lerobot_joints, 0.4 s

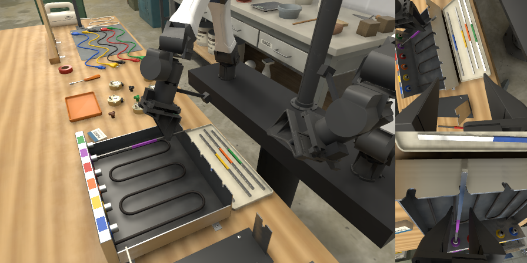R joints 32 23 101 27 96 38, 432 -55 882, 46 16 -87, 7 97 22, 28. L joints -8 -28 136 54 56 66, 265 197 987, 33 -53 -78, -84 22 -50, 75. Camera 660 512 1363, -39 -69 -61, -87 50 -1
{"right_j1.pos": 32.2, "right_j2.pos": 22.7, "right_j3.pos": 101.5, "right_j4.pos": 27.3, "right_j5.pos": 96.0, "right_j6.pos": 38.0, "right_grip.pos": 37, "left_j1.pos": -7.6, "left_j2.pos": -28.2, "left_j3.pos": 135.9, "left_j4.pos": 54.3, "left_j5.pos": 55.6, "left_j6.pos": 66.4, "left_grip.pos": 100}

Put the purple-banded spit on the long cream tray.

{"right_j1.pos": 32.0, "right_j2.pos": 22.8, "right_j3.pos": 101.5, "right_j4.pos": 27.3, "right_j5.pos": 96.3, "right_j6.pos": 37.3, "right_grip.pos": 0, "left_j1.pos": -7.6, "left_j2.pos": -28.2, "left_j3.pos": 135.9, "left_j4.pos": 54.3, "left_j5.pos": 55.6, "left_j6.pos": 66.4, "left_grip.pos": 100}
